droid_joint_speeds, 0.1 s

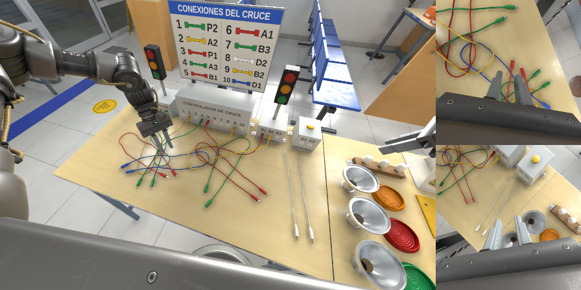R joints 143 71 -124 127 -68 18 -75, 443 -371 297, 30 30 -91, 71 -71 0, 26. L joints 109 39 -131 99 -53 37 -164, 472 271 125, -32 -32 -89, -71 70 0, 25. Torso joints 727. Base. Camera 126 14 617, 62 10 -78, 16 -99 0

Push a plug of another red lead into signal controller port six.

[-0.01, -0.02, 0.00, 0.00, 0.01, 0.00, 0.02, 0.76, -0.01, 0.00, -0.01, -0.03, 0.00, 0.01, -0.02, 0.78, 0.000, 0.001, 0.000, 0.12]
